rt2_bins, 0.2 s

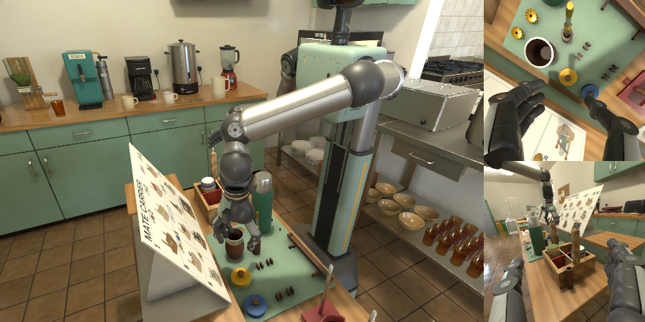R 448 -198 188, 50 87 -3, 87 -50 -1, 126, tips 0 -75 145, 23 74 147, 0 74 147, -23 74 147. L 641 345 162, -2 -2 -100, -52 86 -1, 62, tips 0 41 145, 23 -38 146, 0 -39 147, -23 -39 147. Base. Camera 851 810 682, -38 -79 -48, -90 43 0

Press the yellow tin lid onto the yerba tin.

0 128 128 128 128 128 128 0 128 128 128 128 128 128 128 128 128 128 128 128 126 135 94 130 125 125 130 128 128 128 128 128 128 128 128 128 128 128 128 128 128 128
